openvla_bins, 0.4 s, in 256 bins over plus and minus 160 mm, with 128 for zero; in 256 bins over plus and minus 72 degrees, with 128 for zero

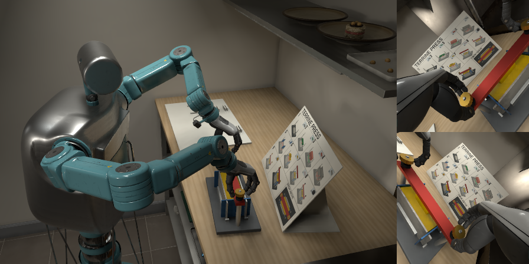R 132 188 1149, 0 87 49, 94 -18 31, 36, tips 15 21 125, 24 72 125, 6 72 126. L 105 66 1368, 0 87 50, -100 -3 5, 36, tips 15 -21 124, 24 -73 126, 7 -73 126. Base. Camera 893, 0 -87 -50

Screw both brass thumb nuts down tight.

128 128 128 128 71 96 98 128 128 128 128 128 128 128 128 128 128 128 128 128 72 96 96 128 128 128 128 128 128 128 128 128 128 128 128
